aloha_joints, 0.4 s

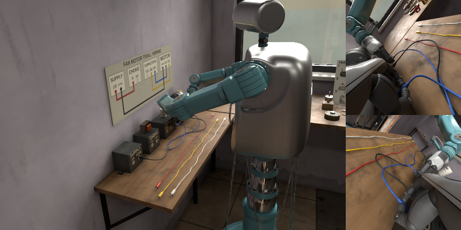R joints 55 48 -63 68 108 -66 -93, 493 -280 31, 13 6 -99, -6 100 5, 0, tips 19 36 106, 19 56 108, 7 45 62. L joints 66 -3 -81 47 96 -47 -62, 497 -120 32, 10 -10 -99, 8 99 -10, 0, tips 20 -37 106, 19 -57 108, 7 -45 63. Torso joints 374. Base. Camera -126 1177 699, 41 -83 -38, -90 -43 -5
[1.156, -0.052, -1.419, 0.829, 1.674, -0.813, -1.083, 0.00, 0.020, -0.037, 0.106, 0.019, -0.057, 0.108, 0.007, -0.045, 0.063, 0.960, 0.831, -1.098, 1.190, 1.893, -1.151, -1.617, 0.00, 0.019, 0.036, 0.106, 0.019, 0.056, 0.108, 0.007, 0.045, 0.062, 0.374, 0.000, 0.000, 0.000]

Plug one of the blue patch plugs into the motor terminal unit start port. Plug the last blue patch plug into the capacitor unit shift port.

[1.164, -0.080, -1.398, 0.743, 1.708, -0.830, -1.150, 0.00, 0.022, -0.061, 0.089, 0.024, -0.032, 0.088, 0.007, -0.045, 0.063, 1.009, 0.760, -1.100, 1.052, 1.903, -1.224, -1.659, 0.00, 0.021, 0.061, 0.088, 0.025, 0.032, 0.089, 0.007, 0.045, 0.062, 0.374, 0.000, 0.000, 0.000]
